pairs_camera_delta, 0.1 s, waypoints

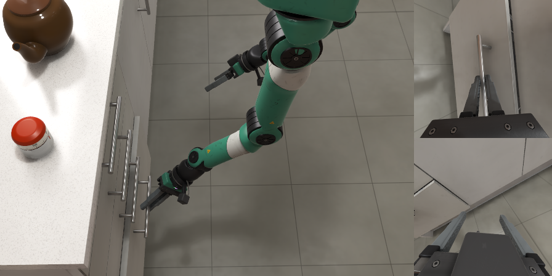R 23 -192 1539, -73 39 56, 37 -46 80, 80. L -183 210 1338, -69 61 39, -69 -38 -62, 12. Base. Camera 1446, -2 -52 -85

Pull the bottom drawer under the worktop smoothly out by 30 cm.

R: position x=+2 y=+0 z=+1 | L: position x=+20 y=+0 z=+1 rotation rx=+0.1 ry=+0.2 rz=-0.6 grip=-12 | base forward=+0 left=+0 turn_left=+0.0
